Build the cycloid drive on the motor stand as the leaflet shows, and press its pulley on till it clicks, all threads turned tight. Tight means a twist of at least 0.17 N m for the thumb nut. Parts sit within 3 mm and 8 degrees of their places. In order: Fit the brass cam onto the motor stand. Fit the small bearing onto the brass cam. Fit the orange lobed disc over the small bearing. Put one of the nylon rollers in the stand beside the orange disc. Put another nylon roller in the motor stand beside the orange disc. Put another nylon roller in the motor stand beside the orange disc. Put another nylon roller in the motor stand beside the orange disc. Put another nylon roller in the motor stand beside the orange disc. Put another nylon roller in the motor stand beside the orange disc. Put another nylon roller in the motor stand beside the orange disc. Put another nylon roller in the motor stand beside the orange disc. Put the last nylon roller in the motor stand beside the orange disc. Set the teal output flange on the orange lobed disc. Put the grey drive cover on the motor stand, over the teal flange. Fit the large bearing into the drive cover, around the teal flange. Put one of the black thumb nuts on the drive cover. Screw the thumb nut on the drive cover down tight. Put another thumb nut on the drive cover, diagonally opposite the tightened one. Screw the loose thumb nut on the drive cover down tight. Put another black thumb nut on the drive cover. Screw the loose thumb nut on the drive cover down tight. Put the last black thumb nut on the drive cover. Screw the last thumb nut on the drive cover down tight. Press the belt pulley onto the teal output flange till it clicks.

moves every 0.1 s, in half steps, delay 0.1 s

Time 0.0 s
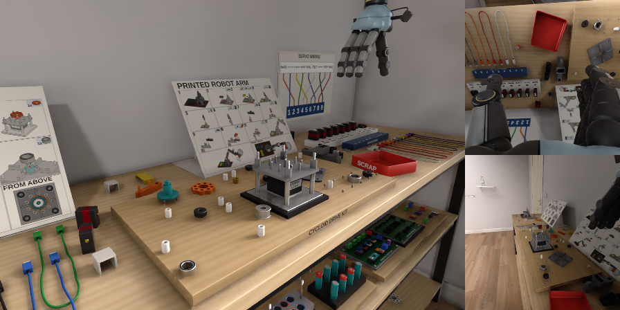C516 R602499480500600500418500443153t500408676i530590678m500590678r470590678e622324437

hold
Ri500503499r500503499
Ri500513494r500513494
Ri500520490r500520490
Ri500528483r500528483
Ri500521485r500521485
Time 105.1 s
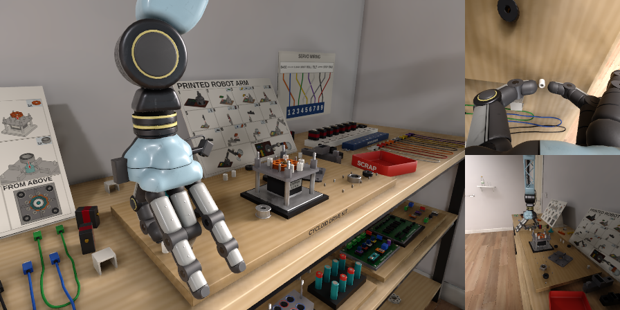C516 R472563347500600500572500431018t500479658i530624657m500520660r470622659e529396369

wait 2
Rr500504496
Rt500501500m500498500r500503497
R501500502t500505500m500495500
Rm500495500
Rm500495500
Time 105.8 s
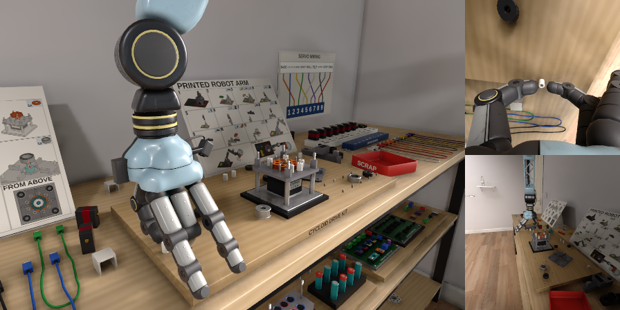C516 R472563348500600500572500431013t500481658i530624657m500517660r470621660e529396369

Rt500503501m500495500
Rt500503501m500495500
Rt500499500m500499499
Rt500501498i500498502m500495497r500502498
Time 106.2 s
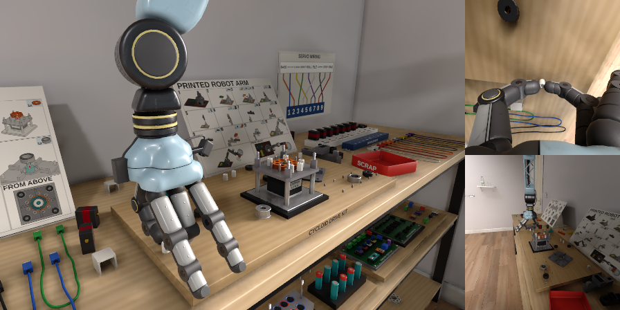C516 R472563348500600500572500431006t500484659i530624657m500513661r470621660e529396369

Ri500496504r500500499
Rt500503498i500495504m500495498r500499501
Ri500496503r500499500
Ri500496503r500500499
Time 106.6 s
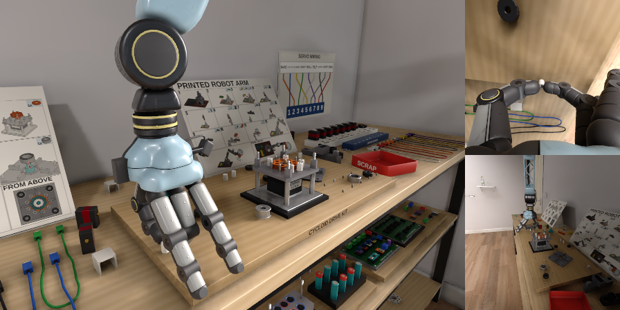C516 R472563348500600500572500431005t500483657i530620661m500511659r470618663e529396369

Rt500504498i500493505m500495498r500499501
Rt500505498i500492506m500494497r500492506
R500496500i500492505m500493497r500492506
R500486500t500506497i500493505m500492496r500495504
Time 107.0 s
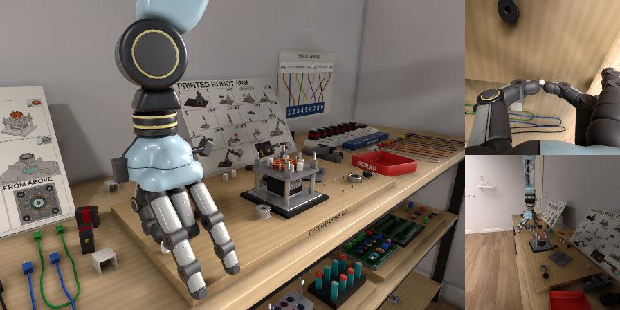C516 R472563348500600500572500431005t500483658i530612667m500511660r470614666e529396369

R505472504t500506497i500493504m500491496r500496503
R511458512500504500500t500507497i500493504m500490495r500496502
R525452530500510500500t500507496i500494503m500489494r500499501
R541454548500516500500t500508496i500493504m500488494r500498501
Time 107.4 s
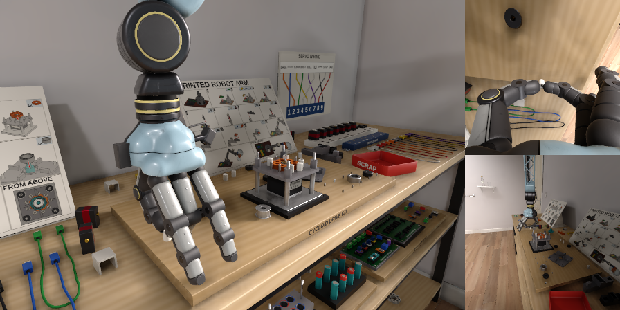C516 R473557349500600500571500430005t500484658i530604672m500512660r470608670e530391370

R557454565500522500500i500493503r500496502
R567448576499526498500i500494503r500498501
R573444584499528498500
R576444585499530498500
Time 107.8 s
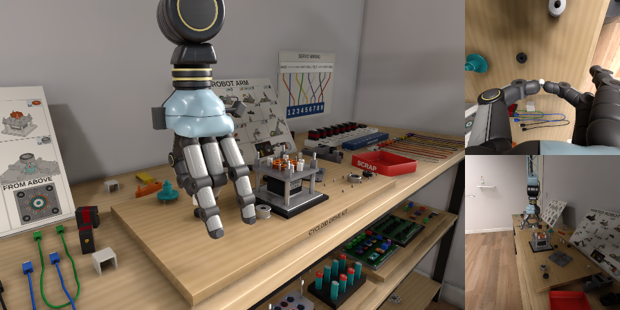C516 R485547363499600500559500419004t500484658i530596675m500511661r470601674e534377376

R576448585499530498500
R576450585501530497500
R578458588501530497500
R579468590499532498500
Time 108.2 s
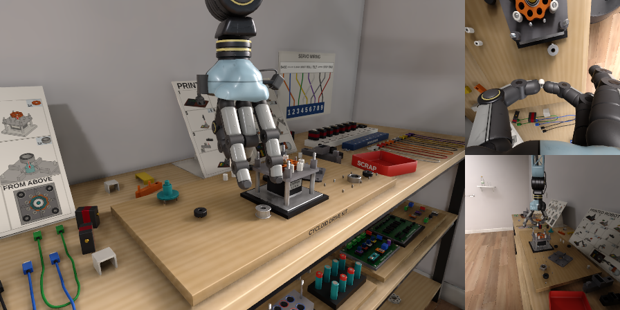C516 R500537380499600500540500409004t500484658i530596676m500511661r470603673e542362386

R579482590499530498500e534466548
R573492584499528498500e529478543
R562502571502524499500e522490538
R548514554502520499500e514504536
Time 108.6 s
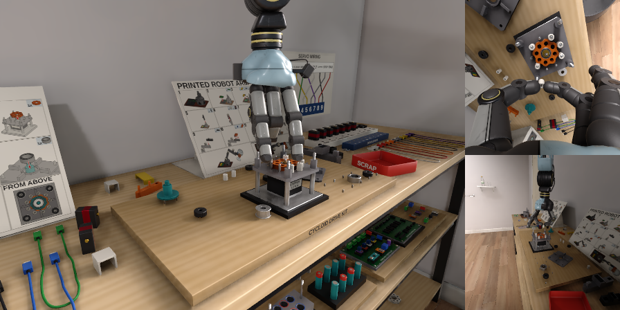C516 R516533397500600499520499402004t500484658i530596676m500511661r470603673e549354395

R532522535501512497500e502514521
R516526517e494518510
R505520504500502500500e492516502
hold
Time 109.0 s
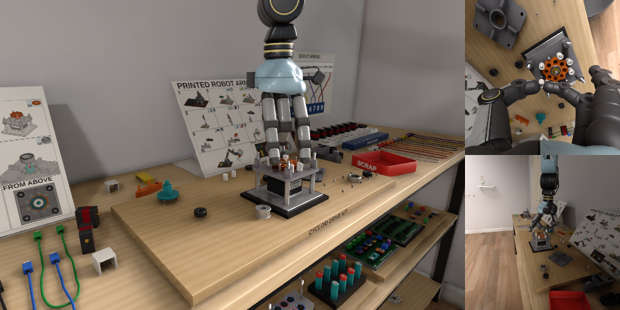C516 R521538404501600500513500401004t500484658i530596676m500511661r470603673e551356401

hold
hold
hold
hold
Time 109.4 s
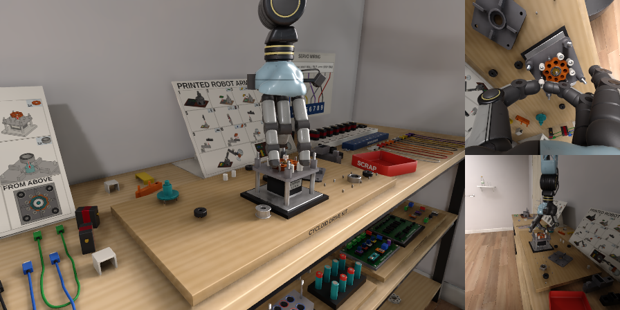C516 R521538404500600500512500401004t500484658i530596676m500511661r470603673e550357401

R503502501
R505504502
R504506500
R503508501
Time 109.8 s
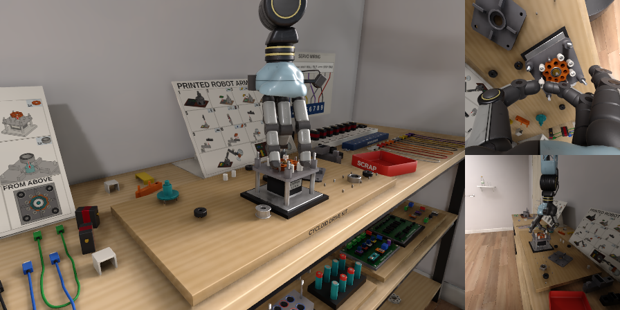C516 R522539404500600500513500401004t500484658i530596676m500511661r470603673e550357401

R500512500
R500514500
R500510500
hold
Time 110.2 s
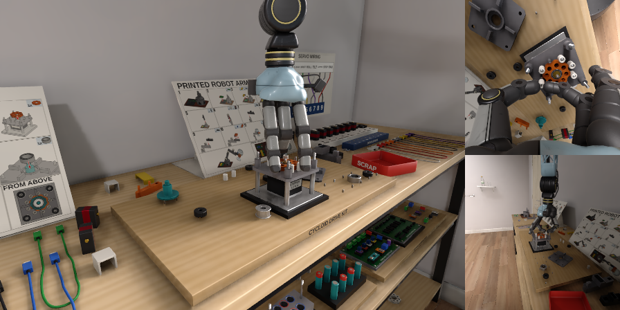C516 R522541404500600500513500401004t500484658i530596676m500511661r470603673e549359401

hold
hold
hold
R500506500
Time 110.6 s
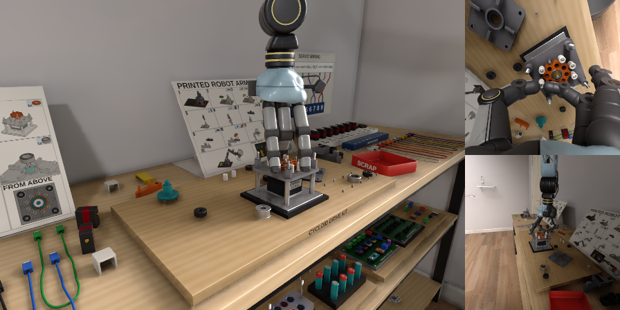C516 R522541404500600500513500401004t500484658i530596676m500511661r470603673e549360401

R502512499
R502518499
R500516500
R500510500
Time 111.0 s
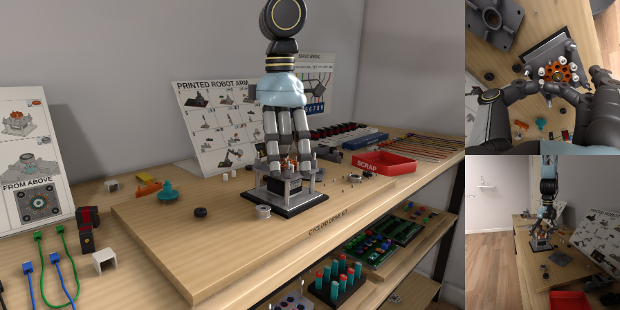C516 R522544404500600500513500401004t500484658i530596676m500511661r470603673e548362401

hold
hold
Rt500506496i500499500m500491495r500504498
Rt500502499m500497499r500502499
Rt500499500i500501500m500501500r500499500
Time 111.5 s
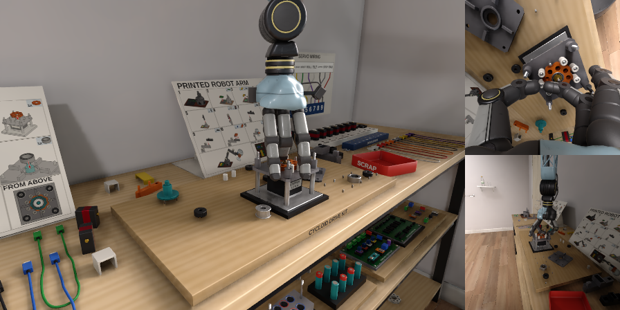C516 R522545404500600500513500401004t500484658i530595676m500511661r470603673e547363401

Ri500501500r500498501
Rt500498500
Rt500498500i500505498m500503500r500502499
Rt500495500i500517491m500506500r500513491
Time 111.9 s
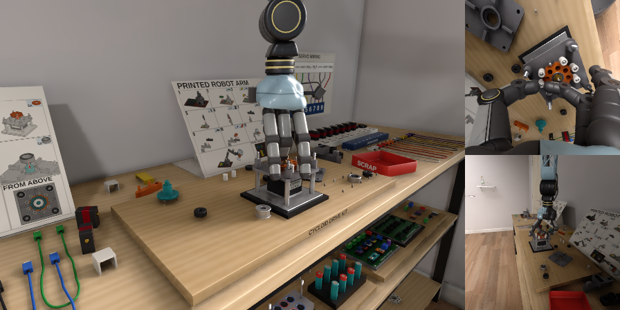C516 R522545404500600500513500401006t500483658i530596676m500512661r470603673e547363401

Ri500517490m500506500r500513491
Rt500498500i500514491r500511492
Ri500506495r500511491
Ri500507494r500509492
